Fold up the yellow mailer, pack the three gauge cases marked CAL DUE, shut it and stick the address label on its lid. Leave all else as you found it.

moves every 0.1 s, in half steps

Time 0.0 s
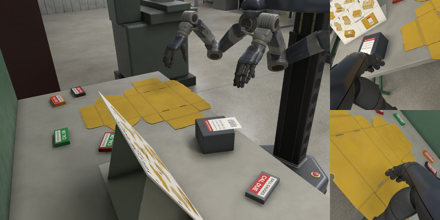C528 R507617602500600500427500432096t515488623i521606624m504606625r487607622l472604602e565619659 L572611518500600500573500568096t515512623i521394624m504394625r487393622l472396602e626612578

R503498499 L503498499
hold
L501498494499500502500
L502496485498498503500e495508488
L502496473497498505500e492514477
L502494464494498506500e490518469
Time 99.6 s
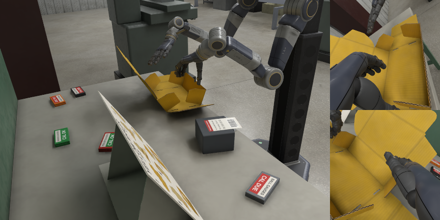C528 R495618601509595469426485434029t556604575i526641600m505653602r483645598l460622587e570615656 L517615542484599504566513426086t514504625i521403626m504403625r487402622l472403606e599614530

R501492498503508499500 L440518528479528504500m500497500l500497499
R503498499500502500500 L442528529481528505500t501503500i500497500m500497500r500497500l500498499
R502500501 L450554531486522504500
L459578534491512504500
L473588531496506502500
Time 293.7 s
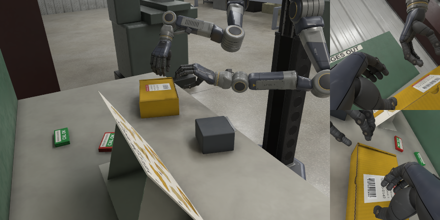C528 R491612562500600500460500409042t515519625i521575626m504576626r487576621l473578609e569581566 L509613530416550520549586489047t515484624i521422626m504422625r488422622l472420609e638609491

R507480539t500497500i500503500m500503500r500502500l500502500
R507482539r500502500l500502500
R506482538t500497500i500503500m500503500r500503500l500503500
R506482538t500497500
R506482538t500497500i500503500m500503500r500503500l500503500
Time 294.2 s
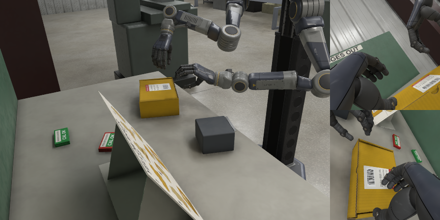C528 R493607572499600500460500408050t515515625i521579625m504579626r487580621l473582609e565580567 L509612530416550520549586489047t515484624i521422626m504422625r488422622l472420609e638609491

R506482538t500497500
R507482539t500497500i500503500m500503500r500503500l500503500e480488502
R508482537
R506484534i500502500
R503488523t501499500
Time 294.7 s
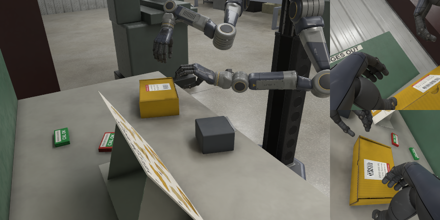C528 R494602582499600500460500409056t514512625i521582626m504583626r487583621l473585609e560578568 L509612530416550520549586489047t515484624i521422626m504422625r488422622l472420609e638609491

R502494513
R503498506
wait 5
R501500503
hold
hold
hold
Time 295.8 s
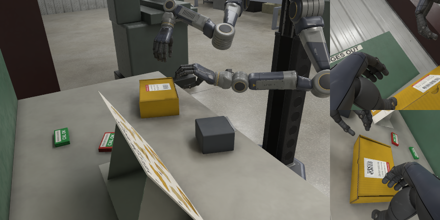C528 R494602583500600500460500408057t515511625i521583626m504583626r487583621l473585609e559578569 L509612530416550520549586489047t515484624i521422626m504422625r488422622l472420609e638609491

Rt500497500i500503500m500503500r500503500l500502500 L511488493t500502500i500498500m500498500r500498500l500498500
Rt500496500i500504500m500504500r500504500l500504500 L521478484t500504500i500496500m500496500r500496500l500496500
Rt500494500i500505500m500505500r500506500l500505499 L526474478t500505500i500495500m500495500r500495500l500496500
L527472477i500497500m500497500l500497500
Rt500495500i500505500m500505500r500505500l500503499 L528470475t500505500i500496500m500496500r500496500l501498500
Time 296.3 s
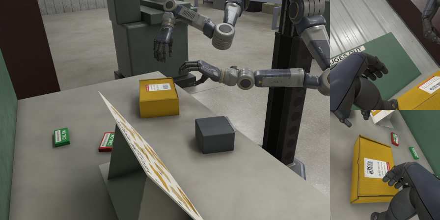C528 R494602583500600500460500408066t515506625i521587626m504587626r487588621l473590609e559578569 L513608526416550519549586489055t515488624i521418626m504418625r488418622l472416609e643605487

Rt500496500l499505498 L529470478r500497500l500497500
Rt500495500i500505500m500506500r500505500l499507498 L527470477t500505500i500495500m500495500r500495500l501497500
Rt500495500i500504500r500504500l499505498 L527470477l500496500
Rt500496500i500504500m500504500r500504500l500505498 L527470477t500505500i500494500m500494500r500494500l500497499
L527472477i500497500m500497500r500497500l500496499
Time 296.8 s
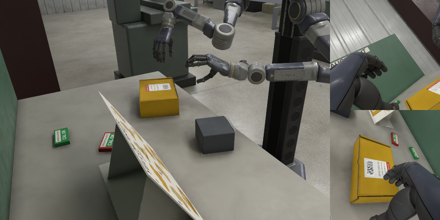C528 R494602582500600500460500408082t515499625i521595626m504595626r487595622l472596607e559578569 L522599518416550519549586489068t515495624i521411626m504412625r488411622l473410609e651596481

L526474478t500505500i500495500m500495500r500495500l500495498
L522478483
L512486491
Ll499497499
L501498503
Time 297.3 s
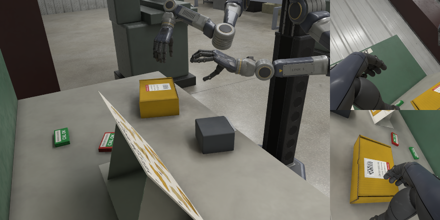C528 R494602582500600500460500408083t515498625i521596626m504596626r487596622l473597606e559578569 L526595514416550520549586489078t515499624i521407626m504407625r488406622l473408608e655589477

hold
hold
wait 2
L500500504
hold
hold
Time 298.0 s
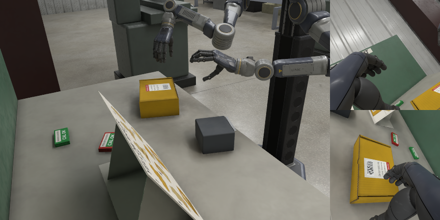C528 R494602582500600500460500408083t515498625i521596626m504596626r487596622l473597606e559578569 L526595514416550520549586489078t515500624i521407626m504407625r488406622l472405607e655589477

hold
hold
hold
hold
hold
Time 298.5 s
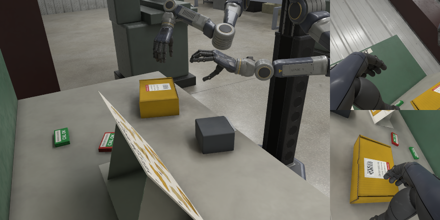C528 R494602582500600500460500408083t515498625i521596626m504596626r487596622l473597606e559578569 L526595514416550520549586489078t515500624i521407626m504407625r488406622l472405607e655589477

hold
hold
hold
hold
hold
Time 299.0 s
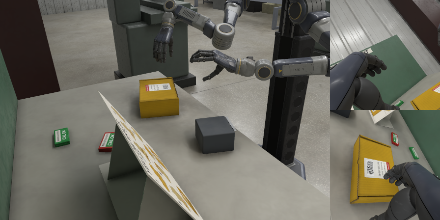C528 R494602582500600500460500408083t515498625i521596626m504596626r487596622l473597606e559578569 L526595514416550520549586489078t515500624i521407626m504407625r488406622l472405607e655589477

done
